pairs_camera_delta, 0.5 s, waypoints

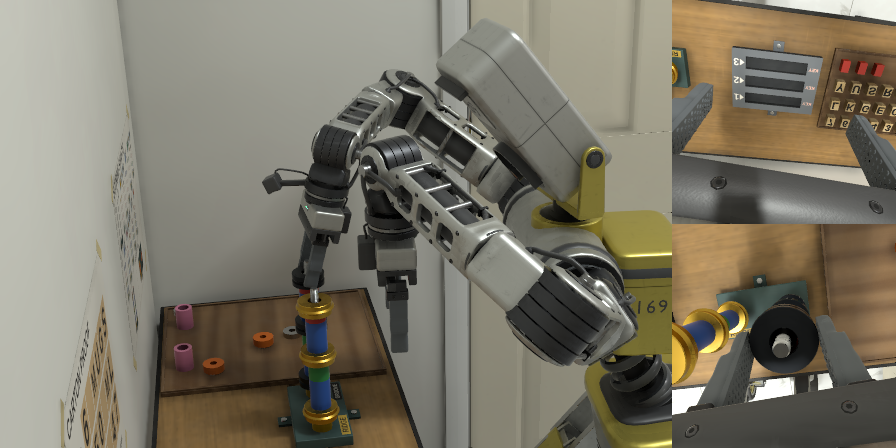R -44 76 1713, -21 93 31, -19 -35 92, 51. L 76 121 1364, 5 93 37, 1 37 -93, 110. Base. Camera 945, -5 -93 -37

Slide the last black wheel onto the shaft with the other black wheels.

R: position x=+0 y=-4 z=-2 rotation rx=+0.5 ry=+0.7 rz=+0.3 grip=+11 | L: position x=-1 y=+0 z=+0 | base forward=+0 left=+0 turn_left=+0.0
